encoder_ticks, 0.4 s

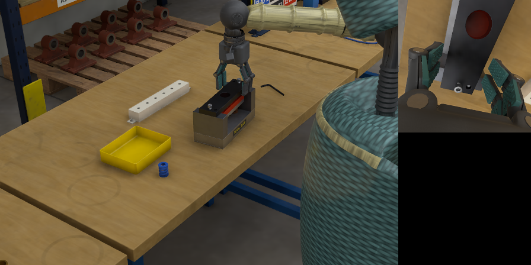R joints 94 50 96 105 95 98 -54, 730 -222 123, 0 0 -100, 94 34 0, 76. Torso joints 559. Base. Camera -605 1041 1051, 66 -55 -51, -65 -76 -3
3117,2614,3138,3245,3126,3160,1435,76,559,0,0,2048

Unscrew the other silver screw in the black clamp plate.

3117,2614,3138,3246,3126,3159,1436,36,559,0,0,2048
